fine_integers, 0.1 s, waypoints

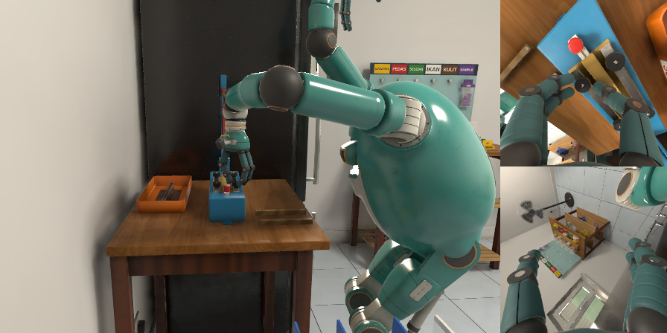R 119 -243 624, -49 -50 -71, 70 26 -66, 126, tips 0 -75 146, 12 74 147, -12 74 147. L 500 135 100, 0 1 -100, 88 -47 -1, 28, tips 0 23 145, 12 -22 146, -12 -21 146. Base. Camera 307 1211 381, 13 -97 -21, -99 -14 1
11940,-24296,62403,-14448,-23583,11028,12610,0,-7492,14557,1151,7364,14674,-1152,7364,14674,50043,13533,9969,-26884,-16087,-3,2769,0,2319,14549,1152,-2173,14646,-1151,-2146,14623,0,0,0

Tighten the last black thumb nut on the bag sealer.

11975,-24264,62416,-14449,-23584,11027,12610,0,-7487,14559,1152,7361,14675,-1152,7361,14675,50141,13636,9946,-24200,-19935,19,2783,0,2327,14545,1151,-2251,14638,-1152,-2157,14618,21,-20,-2
